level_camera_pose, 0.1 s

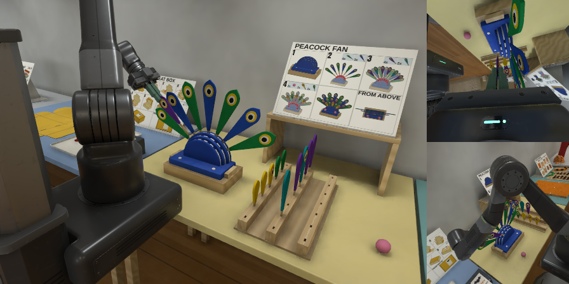R -195 275 1034, 64 67 -39, 60 -12 79, 3. Base. Camera 557, 1 40 92, 100 -3 0
R451569509564567461560488579003 B500500500

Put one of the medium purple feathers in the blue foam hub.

R448573518565564460554497584000
